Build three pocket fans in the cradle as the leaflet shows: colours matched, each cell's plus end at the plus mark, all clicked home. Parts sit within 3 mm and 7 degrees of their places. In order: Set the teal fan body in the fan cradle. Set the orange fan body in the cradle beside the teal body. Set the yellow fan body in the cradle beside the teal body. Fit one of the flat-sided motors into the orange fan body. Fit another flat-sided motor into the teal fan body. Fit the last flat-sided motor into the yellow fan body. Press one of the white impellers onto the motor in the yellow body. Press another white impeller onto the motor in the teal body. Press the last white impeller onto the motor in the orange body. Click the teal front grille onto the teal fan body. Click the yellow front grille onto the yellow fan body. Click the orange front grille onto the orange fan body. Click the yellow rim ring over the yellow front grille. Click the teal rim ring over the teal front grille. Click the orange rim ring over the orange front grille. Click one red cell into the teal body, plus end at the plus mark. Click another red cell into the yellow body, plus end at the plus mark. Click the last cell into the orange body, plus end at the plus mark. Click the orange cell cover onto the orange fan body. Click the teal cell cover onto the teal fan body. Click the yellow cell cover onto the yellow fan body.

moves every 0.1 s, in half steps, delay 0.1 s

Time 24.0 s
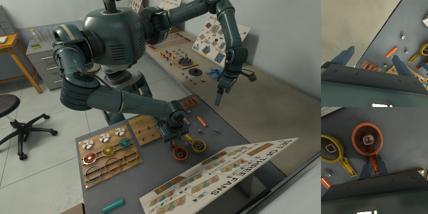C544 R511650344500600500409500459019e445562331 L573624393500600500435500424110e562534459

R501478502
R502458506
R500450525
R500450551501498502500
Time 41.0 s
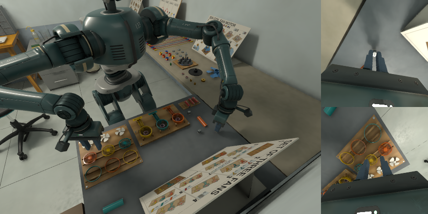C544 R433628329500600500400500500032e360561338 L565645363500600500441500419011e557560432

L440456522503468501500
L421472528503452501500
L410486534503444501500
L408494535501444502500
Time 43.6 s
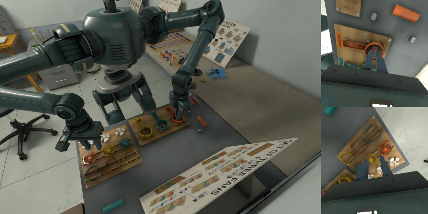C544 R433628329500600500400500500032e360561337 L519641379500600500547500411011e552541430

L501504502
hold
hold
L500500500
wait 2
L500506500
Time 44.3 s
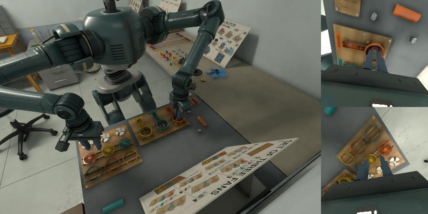C544 R433628329500600500400500500032e360561337 L519642379500600500546500411011e552542430

L500512500
L500512500
L500508500
L500506500
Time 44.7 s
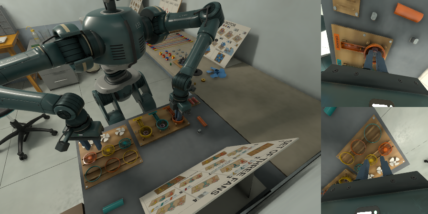C544 R433628329500600500400500500032e360561337 L519644379500600500546500411011e552543429

L499504498
hold
L500502500
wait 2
L500502500500500500510
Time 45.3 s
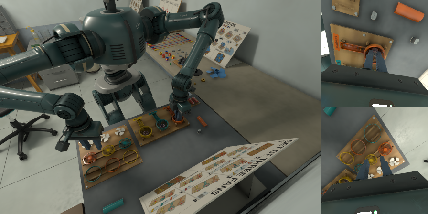C544 R433628329500600500400500500032e360561337 L519645379500600500546500411011e552544429

L500502500500500500509
hold
hold
L500490500
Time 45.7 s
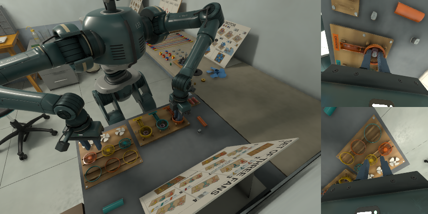C544 R433628329500600500400500500032e360561337 L519645379500600500546500411020e552544429

L500470500
L509458509500504500500
L528460527500508500500
L545472542500512500500
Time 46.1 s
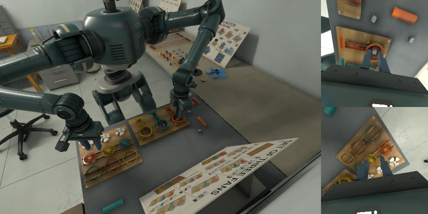C544 R433628329500600500400500500032e360561337 L521639380500600500545500411020e552541431

L558490554500514500500e544500574
L556508553500514500500e547528573
L544522542501514502500e538542557
L527526525500514500500e524538534
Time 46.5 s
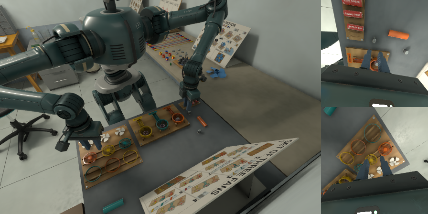C544 R433628329500600500400500500032e360561338 L533638392500600500534500406020e563543449

L511524509500512500500e509524509
L503518501502510499500e504514499
L500512500e504516499
hold
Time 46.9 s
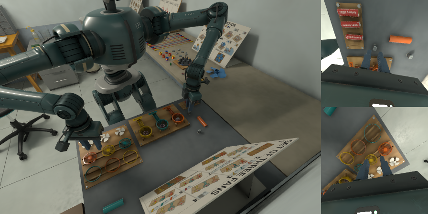C544 R433628329500600500400500500032e360561338 L535642393500600500527500404020e564547450

hold
hold
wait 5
L504510501500504500500
L507518502498508501500
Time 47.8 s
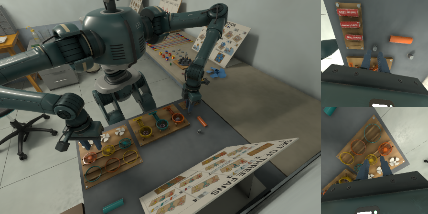C544 R433628329500600500400500500032e360561337 L535642394500600500527500404020e565548450

L507522502498508501500
L505522503e506524504
L503518501e506528506
L502510499e503522503
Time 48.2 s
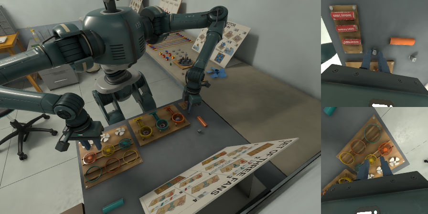C544 R433628329500600500400500500032e360561337 L536647394499600500522500403020e565552451

L500506500e499510498
Le499504498
hold
hold
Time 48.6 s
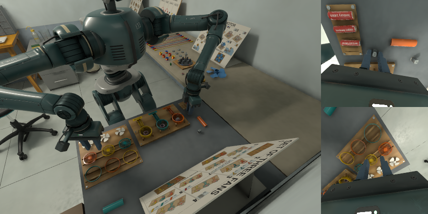C544 R433628329500600500400500500032e360561338 L536648394500600500523500403020e566555452

hold
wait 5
L500500500500500500480
hold
hold
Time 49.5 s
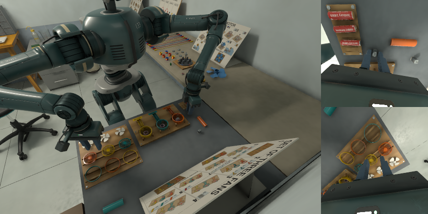C544 R433628329500600500400500500032e360561338 L536648394500600500523500403012e566555452

hold
L498488501
L497468499
L489454491500498500500
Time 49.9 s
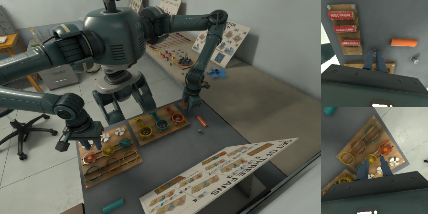C544 R433628329500600500400500500032e360561338 L536648394500600500523500403011e566554452

L470448480502494499500
L451456466502492499500
L434472454500490500500
L427486451500488500500
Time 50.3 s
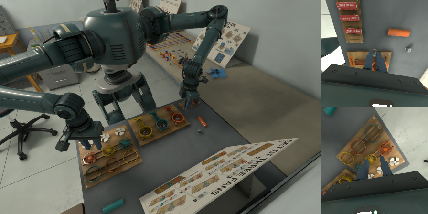C544 R433628329500600500400500500032e360561338 L530637390500600500526500404011e564549448

L424494447500490500500
L424500447500490500500
L424504447500490500500e448504427
L429506452498490501500
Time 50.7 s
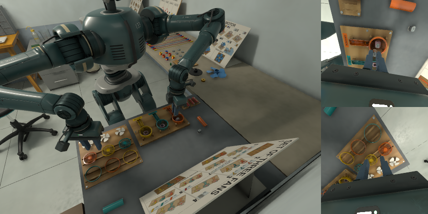C544 R433628329500600500400500500032e360561337 L513636378500600500534500406011e555550432

L442510460498490501500
L461516473500490500500
L480520485500490500500
L492516496500492500500
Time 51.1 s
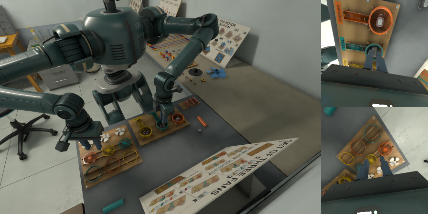C544 R433628329500600500400500500032e360561337 L500638369500600500541500409011e546552420

L500510500500494500500
hold
hold
hold
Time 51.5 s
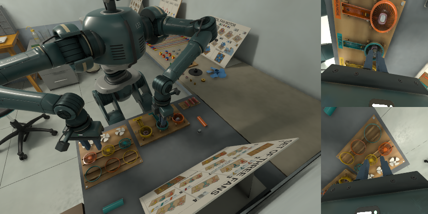C544 R433628329500600500400500500032e360561338 L500640369500600500545500411011e545553419

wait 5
L498502501
L496504501
L496506501
L500506500
L500506500
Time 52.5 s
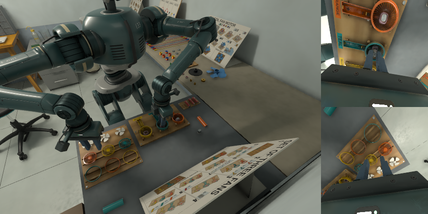C544 R433628329500600500400500500032e360561338 L499641369500600500546500411011e545554419

L500506500
hold
L500502500
hold
hold
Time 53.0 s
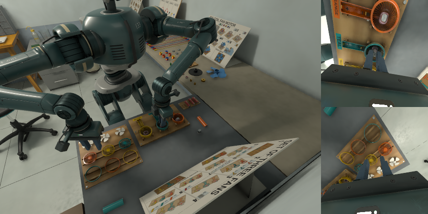C544 R433628329500600500400500500032e360561338 L499642369500600500546500411011e545554419

hold
L499506498
L499510498
L500512500
L501510502
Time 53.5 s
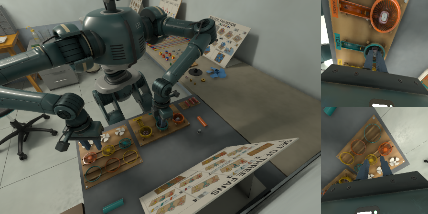C544 R433628329500600500400500500032e360561338 L499644369500600500545500411011e545555418

L501508502
L500504500
hold
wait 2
L500502500498500501510
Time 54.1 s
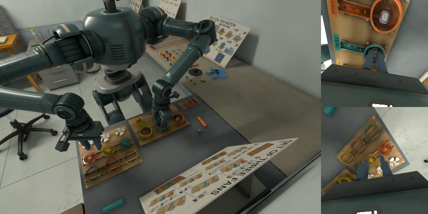C544 R433628329500600500400500500032e360561338 L499645369500600500545500411011e544556418

L500502500498500501509
hold
hold
L500488500
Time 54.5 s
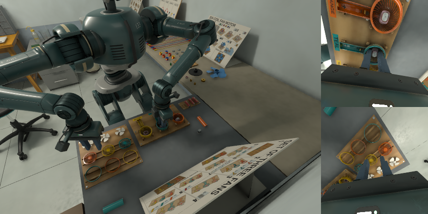C544 R433628329500600500400500500032e360561338 L499645369500600499545499411020e545556418

L500468500
L516458497
L544462492
L570474487501498502500
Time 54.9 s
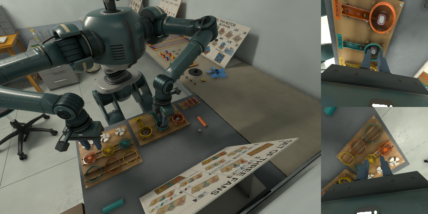C544 R433628329500600500400500500032e360561338 L504638368500600499545499411020e547552422

L582486487503496501500
L588494486500496500500
L590500485
L592504484500498500500
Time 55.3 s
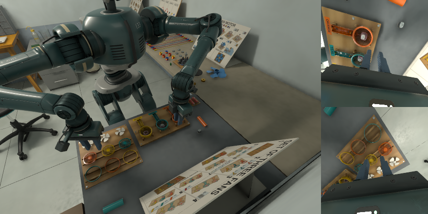C544 R433628329500600500400500500032e360561338 L520636365500600500547500412020e552552427

L590506485500496500500
L580512486499496498500
L566520489499496498500
L544524494
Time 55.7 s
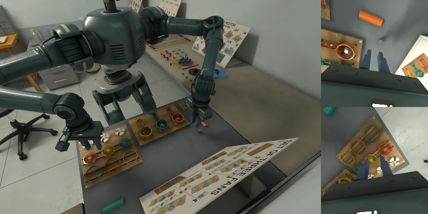C544 R433628329500600500400500500032e360561338 L538638363500600500549500413020e556556431

L522522497500498500500
L506518498
L499510498499498498500
L500504500
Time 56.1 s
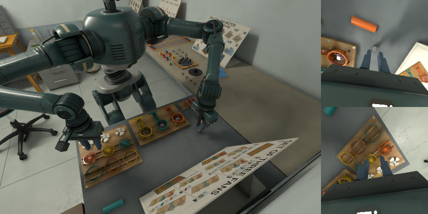C544 R433628329500600500400500500032e360561338 L543642362500600500551500414020e556559431

hold
L500500500
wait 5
L503508503
L506518504500498500500
L506524504
